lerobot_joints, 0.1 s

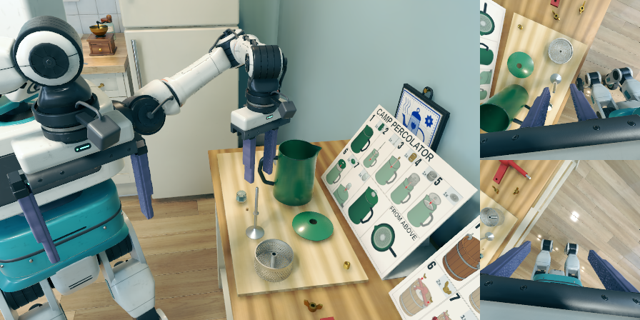R joints 134 5 -96 78 -46 97 -107, 372 29 352, 0 0 -100, 0 -100 0, 128. L joints 22 109 1 121 118 -100 30, 296 401 245, 0 -1 -100, 0 -100 1, 45. Torso joints 298. Camera 784 -46 725, -65 52 -56, 62 78 1
{"right_j1.pos": 134.4, "right_j2.pos": 5.4, "right_j3.pos": -96.1, "right_j4.pos": 78.3, "right_j5.pos": -46.3, "right_j6.pos": 97.4, "right_j7.pos": -106.6, "right_grip.pos": 100, "left_j1.pos": 21.6, "left_j2.pos": 108.6, "left_j3.pos": 1.1, "left_j4.pos": 121.1, "left_j5.pos": 117.6, "left_j6.pos": -99.8, "left_j7.pos": 30.2, "left_grip.pos": 35, "t1.pos": 297.7}

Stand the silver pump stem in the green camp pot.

{"right_j1.pos": 134.5, "right_j2.pos": 5.3, "right_j3.pos": -96.1, "right_j4.pos": 78.1, "right_j5.pos": -46.3, "right_j6.pos": 97.6, "right_j7.pos": -106.6, "right_grip.pos": 100, "left_j1.pos": 34.2, "left_j2.pos": 111.2, "left_j3.pos": -16.4, "left_j4.pos": 124.0, "left_j5.pos": 115.6, "left_j6.pos": -95.8, "left_j7.pos": 26.1, "left_grip.pos": 27, "t1.pos": 297.1}
